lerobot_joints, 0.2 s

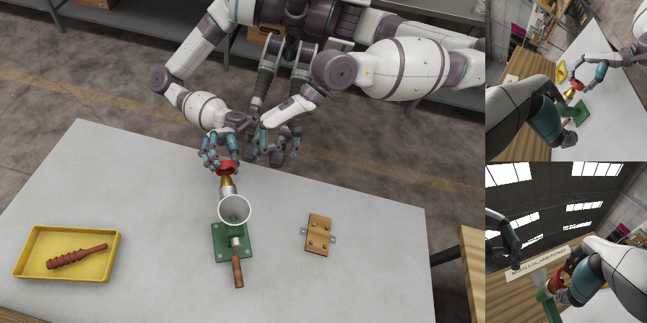R joints 69 37 -55 122 -58 -64 139, 769 -59 950, 89 46 0, 36 -69 63, 49, tips 21 20 153, 30 91 154, 6 89 154. L joints 151 47 -99 116 81 -56 2, 742 77 1038, 40 20 -89, -43 90 1, 45, tips 21 -13 153, 21 -103 155, 9 -54 92. Torso joints 278. Base. Camera 1186 70 1659, -53 -10 -84, -29 96 7
{"right_j1.pos": 69.1, "right_j2.pos": 36.6, "right_j3.pos": -54.8, "right_j4.pos": 122.5, "right_j5.pos": -57.8, "right_j6.pos": -64.5, "right_j7.pos": 139.4, "right_grip.pos": 41, "right_thumb_x.pos": 21.4, "right_thumb_y.pos": 20.1, "right_thumb_z.pos": 153.2, "right_index_x.pos": 30.2, "right_index_y.pos": 90.7, "right_index_z.pos": 154.4, "right_middle_x.pos": 5.9, "right_middle_y.pos": 89.0, "right_middle_z.pos": 154.4, "left_j1.pos": 151.2, "left_j2.pos": 47.4, "left_j3.pos": -99.4, "left_j4.pos": 116.0, "left_j5.pos": 81.0, "left_j6.pos": -55.6, "left_j7.pos": 2.5, "left_grip.pos": 38, "left_thumb_x.pos": 21.5, "left_thumb_y.pos": -13.0, "left_thumb_z.pos": 152.9, "left_index_x.pos": 21.3, "left_index_y.pos": -103.2, "left_index_z.pos": 154.6, "left_middle_x.pos": 8.6, "left_middle_y.pos": -54.0, "left_middle_z.pos": 92.4, "t1.pos": 278.1, "forward.pos": 0.0, "left.pos": 0.0, "turn_left.pos": 0.0}

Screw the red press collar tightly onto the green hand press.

{"right_j1.pos": 69.7, "right_j2.pos": 35.5, "right_j3.pos": -54.7, "right_j4.pos": 121.0, "right_j5.pos": -57.7, "right_j6.pos": -63.8, "right_j7.pos": 139.4, "right_grip.pos": 29, "right_thumb_x.pos": 24.2, "right_thumb_y.pos": 52.2, "right_thumb_z.pos": 146.1, "right_index_x.pos": 29.6, "right_index_y.pos": 70.8, "right_index_z.pos": 149.4, "right_middle_x.pos": 6.4, "right_middle_y.pos": 76.9, "right_middle_z.pos": 150.4, "left_j1.pos": 151.2, "left_j2.pos": 47.4, "left_j3.pos": -99.4, "left_j4.pos": 116.0, "left_j5.pos": 81.0, "left_j6.pos": -55.6, "left_j7.pos": 2.5, "left_grip.pos": 38, "left_thumb_x.pos": 21.4, "left_thumb_y.pos": -12.9, "left_thumb_z.pos": 152.9, "left_index_x.pos": 21.7, "left_index_y.pos": -103.9, "left_index_z.pos": 154.3, "left_middle_x.pos": 8.6, "left_middle_y.pos": -53.9, "left_middle_z.pos": 92.5, "t1.pos": 278.1, "forward.pos": -0.1, "left.pos": 0.0, "turn_left.pos": 0.0}
